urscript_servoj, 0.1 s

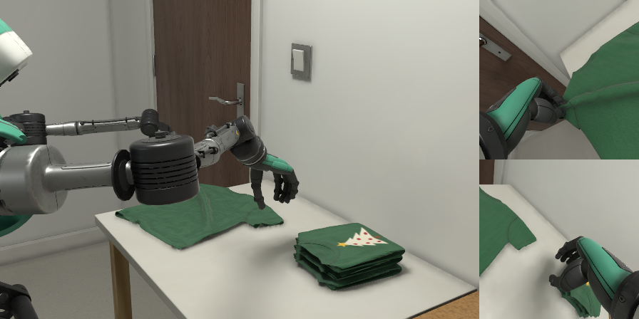R joints 113 45 -103 91 68 -51 46, 663 -157 121, 10 2 -100, 98 18 10, 38, tips 15 20 124, 21 73 126, 4 73 126, -13 74 122, -27 76 109. L joints 73 49 -61 82 48 -60 36, 681 283 33, 7 0 -100, -100 -4 -7, 0, tips 14 -37 125, 22 -52 126, 2 -51 126, -12 -47 122, -27 -49 110. Torso joints 183. Base. Camera -24 -1119 593, 51 81 -30, 85 -53 1
servoj([1.9636, 0.7780, -1.7987, 1.5873, 1.1917, -0.8942, 0.8112]) # right
rq_move(155) # right
set_thumb([0.015, 0.020, 0.124]) # right
set_index([0.021, 0.073, 0.126]) # right
set_middle([0.004, 0.073, 0.126]) # right
set_ring([-0.013, 0.074, 0.122]) # right
set_little([-0.027, 0.076, 0.109]) # right
servoj([1.2755, 0.8488, -1.0609, 1.4370, 0.8383, -1.0406, 0.6327]) # left
rq_move(255) # left
set_thumb([0.014, -0.037, 0.125]) # left
set_index([0.022, -0.052, 0.126]) # left
set_middle([0.002, -0.051, 0.126]) # left
set_ring([-0.012, -0.047, 0.122]) # left
set_little([-0.027, -0.049, 0.110]) # left
set_torso([0.183])
set_base([0.000, 0.000, 0.0000])

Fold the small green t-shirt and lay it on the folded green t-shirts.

servoj([1.9555, 0.7419, -1.7963, 1.5598, 1.1794, -0.9015, 0.8371]) # right
set_index([0.021, 0.073, 0.125]) # right
set_middle([0.004, 0.073, 0.125]) # right
set_ring([-0.012, 0.073, 0.121]) # right
servoj([1.2753, 0.8482, -1.0609, 1.4354, 0.8389, -1.0397, 0.6316]) # left
set_thumb([0.017, -0.051, 0.118]) # left
set_index([0.021, -0.050, 0.123]) # left
set_middle([0.004, -0.054, 0.124]) # left
set_ring([-0.013, -0.058, 0.123]) # left
set_little([-0.029, -0.060, 0.110]) # left
set_base([0.000, 0.000, 0.0002])
